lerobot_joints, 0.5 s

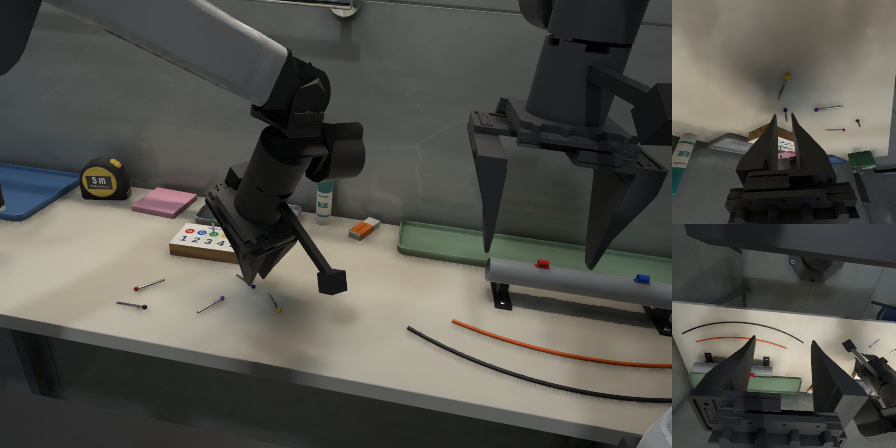R joints 8 0 102 79 89 8, 283 -260 199, -1 2 -100, 0 100 2, 75. L joints 44 52 67 67 119 102, 421 16 23, 27 40 -87, -84 55 0, 20. Camera -55 -148 382, 86 12 -49, 18 -98 7
{"right_j1.pos": 7.8, "right_j2.pos": 0.2, "right_j3.pos": 101.6, "right_j4.pos": 78.9, "right_j5.pos": 88.8, "right_j6.pos": 7.6, "right_grip.pos": 100, "left_j1.pos": 43.6, "left_j2.pos": 51.9, "left_j3.pos": 66.9, "left_j4.pos": 66.6, "left_j5.pos": 118.5, "left_j6.pos": 101.8, "left_grip.pos": 26}

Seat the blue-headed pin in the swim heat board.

{"right_j1.pos": 7.8, "right_j2.pos": 0.2, "right_j3.pos": 101.6, "right_j4.pos": 78.9, "right_j5.pos": 88.8, "right_j6.pos": 7.6, "right_grip.pos": 100, "left_j1.pos": 43.6, "left_j2.pos": 52.0, "left_j3.pos": 69.0, "left_j4.pos": 64.6, "left_j5.pos": 118.6, "left_j6.pos": 99.8, "left_grip.pos": 9}
